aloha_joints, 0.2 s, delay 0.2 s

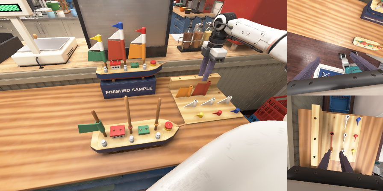R joints 95 78 -90 70 -92 96 -72, 422 -607 174, -2 -1 -100, -89 45 1, 36. L joints 151 31 -122 64 134 -115 29, 433 270 516, 0 0 -100, 0 -100 0, 128. Torso joints 364. Base. Head -32 44. Camera 139 -44 547, 61 -38 -69, -53 -85 0
[2.631, 0.535, -2.136, 1.120, 2.339, -2.014, 0.501, 1.00, 1.665, 1.362, -1.575, 1.216, -1.597, 1.675, -1.249, 0.28, 0.364, 0.000, 0.000, 0.000, -0.563, 0.768]

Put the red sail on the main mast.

[2.631, 0.540, -2.137, 1.131, 2.338, -2.008, 0.505, 1.00, 1.613, 1.300, -1.626, 0.878, -1.577, 1.570, -1.573, 0.28, 0.367, 0.000, 0.000, 0.000, -0.560, 0.766]
